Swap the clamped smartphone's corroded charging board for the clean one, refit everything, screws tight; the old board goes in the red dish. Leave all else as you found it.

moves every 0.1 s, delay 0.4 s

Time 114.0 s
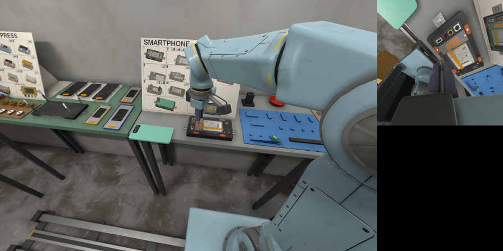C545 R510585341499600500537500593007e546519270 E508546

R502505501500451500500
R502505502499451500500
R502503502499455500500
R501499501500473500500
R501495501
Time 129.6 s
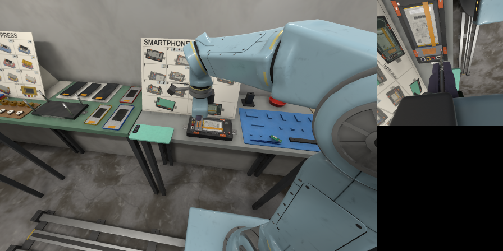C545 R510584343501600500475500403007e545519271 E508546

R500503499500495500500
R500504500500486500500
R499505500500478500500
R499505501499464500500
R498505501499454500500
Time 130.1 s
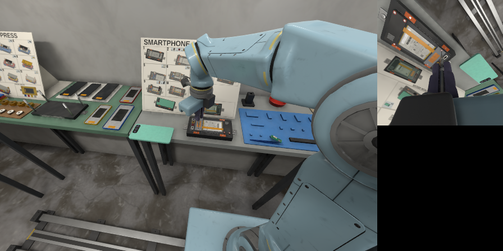C545 R511585343501600499433500426007e545519271 E508546

R498505501499451500500
R498505500500451500500
R498505499500451500500
R499505499500450500500
R498505499499451499500
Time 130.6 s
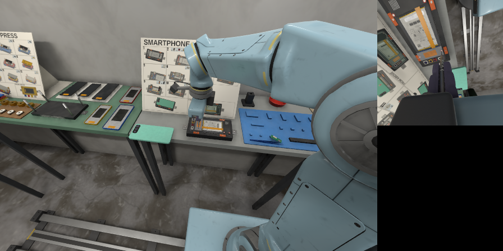C545 R510585343501600500495500400007e545519271 E508546

R498505499499451499500
R499505499499450500500
R499505499499451500500
R500505498500451500500
R500505498500451500500
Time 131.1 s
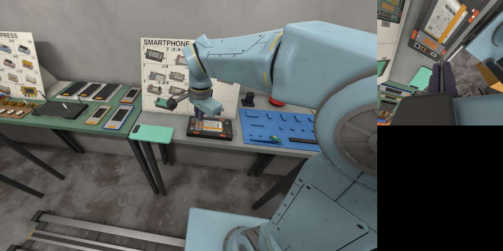C545 R509585342501600501577500436007e545519271 E508546

R500505499499450500500
R500505499499450499500
R501505498500450500500
R501505498500450500500
R502505499499450500500
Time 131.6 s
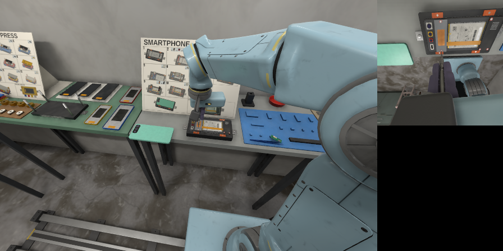C545 R509585342499600501599500513007e545519270 E508546

R502505500499451500500
R502505500499451500500
R502505500500450499500
R502505500500450500500
R502505501499451500500
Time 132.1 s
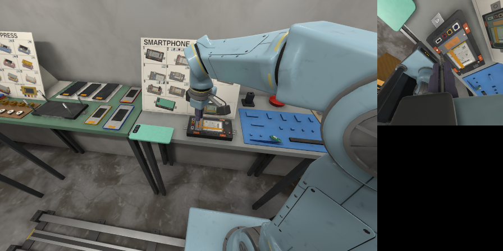C545 R510585341499600501541500591007e546519269 E508546

R502505501499450500500
R502503501500458500500
R501498501500477500500
R501494501
hold
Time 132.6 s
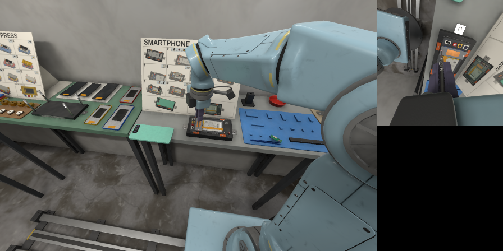C545 R510585341499600500451500587007e546519270 E508546

hold
hold
R499501499500520500500
R499503499500540500500
R498503499500547500500
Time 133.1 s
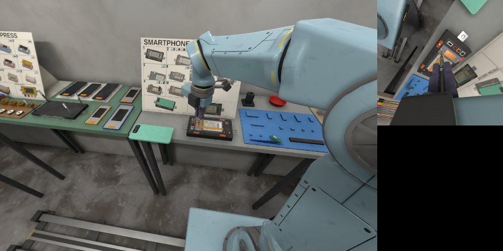C545 R511583341499600500435500576007e546519269 E508546

R497501499501547499500
R498500500501548499500
R499500501500548500500
R498500501500549500500
R498500500500549500500
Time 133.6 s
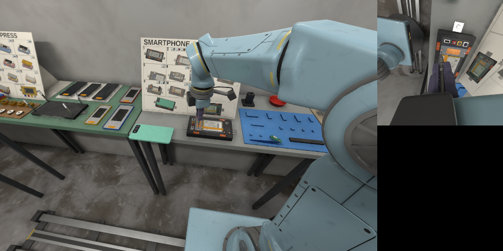C545 R510584341499600500495500600007e546519269 E508546

R499500501500549500500
R500500501500548500500
R499500501500548500500
R499500501501549500500
R499500502500549499500
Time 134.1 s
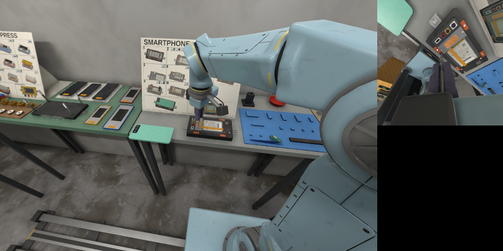C545 R509584341499600500571500570007e546519269 E508546

R500500501500550500500
R500501502500549500500
R501500502500548500500
R501500502500548500500
R501500500501549500500
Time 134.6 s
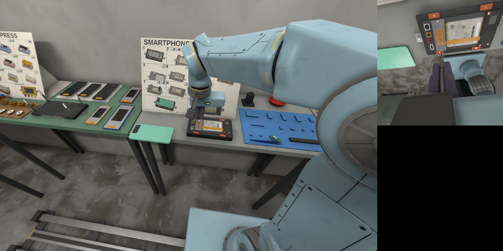C545 R509584342500600501599500485007e545519270 E508546

R501501501501549500500
R502500501500549500500
R501500501500549500500
R501500500501549500500
R502500500501549500500
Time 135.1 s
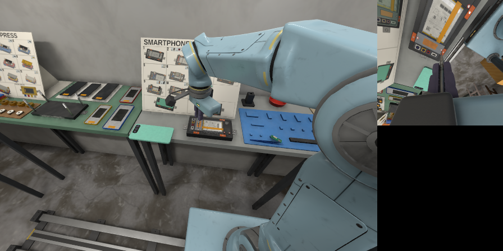C545 R510584343501600501538500408007e545519271 E508546

R503500500500549501500
R502500499500549501500
R501501499500533500500
R500503499501509500500
R500505500500491500500
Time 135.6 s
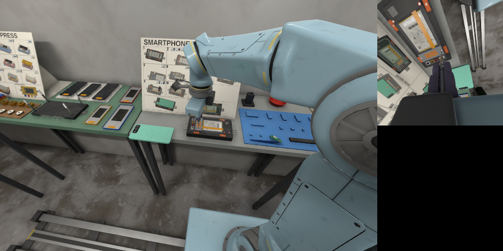C545 R510584343501600500457500410007e545519271 E508546

R499504500500484500500
R498505501499474499500
R499505501499461500500
R498505501499453500500
R498505500500451500500
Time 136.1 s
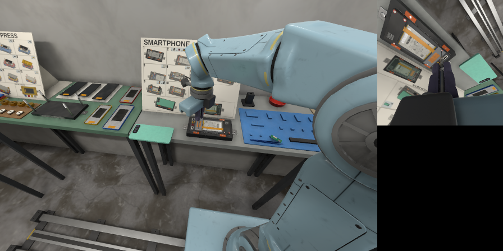C545 R511585343500600500436500424007e545519270 E508546

R498505499500450500500
R498505500499451500500
R498505499499450499500
R499505499499450500500
R499505499499450500500
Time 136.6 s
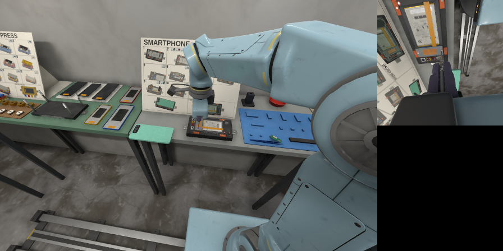C545 R510585343500600501514501401007e545519271 E508546

R499505499499450500500
R499505498500451499500
R500505498500451500500
R500505498499450500500
R500505498499450499500
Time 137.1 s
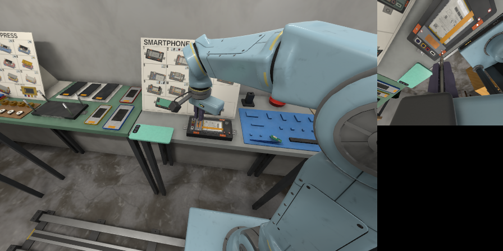C545 R509585342500600501588500452007e545519271 E508546

R500505499499451499500
R501505499499451500500
R501505499499451500500
R502505499500450500500
R502505500499450500500
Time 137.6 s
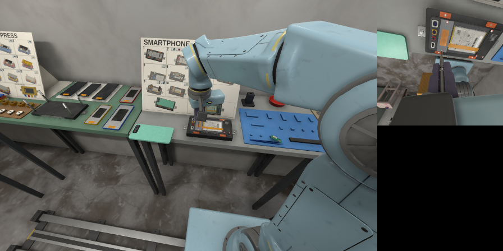C545 R509585342500600501594499533007e545519270 E508546

R502505500499450500500
R502505500500451500500
R502505500500451500500
R502505501499451500500
R502505501499450500500
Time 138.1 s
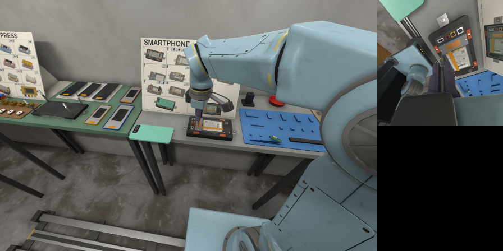C545 R510585341499600500531500595007e546519270 E508546

R502501500500463500500
R501497500500483500500
R500495500
R500496500
hold
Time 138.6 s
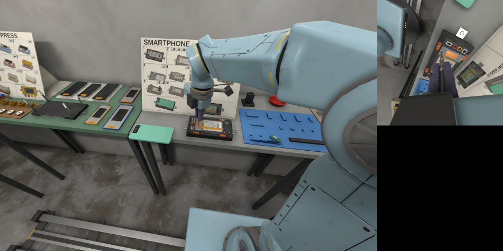C545 R511585341499600500441499581007e546519269 E508546

hold
R500500500500503500500
R500501500500520500500
R498502500500539499500
R498502500500547499500
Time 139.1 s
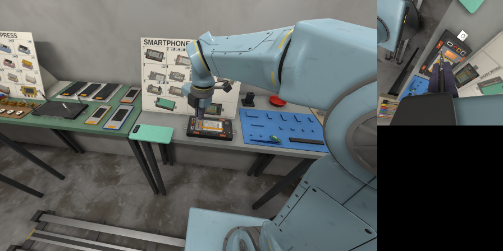C545 R511583341499600500438500579007e546519269 E508546

R499501499501548500500
R499501499501548500500
R498500500500549500500
R498500501500548500500
R499500501500548500500
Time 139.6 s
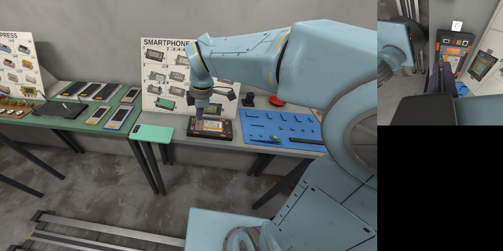C545 R510584341500600500491500600007e546519270 E508546

R499500501500548500500
R499500501500548500500
R499500501500548500500
R499500502500548500500
R500500502500548500500
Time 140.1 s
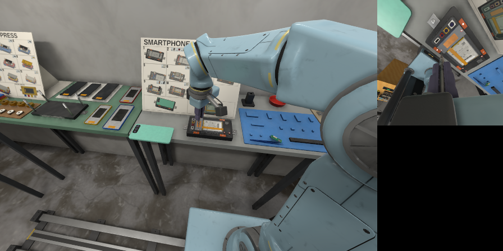C545 R510584341499600501575500567007e546519269 E508546

R500501502500549500500
R500501501500548500500
R501500501500547500500
R501500501500548500500
R501500502500549500500
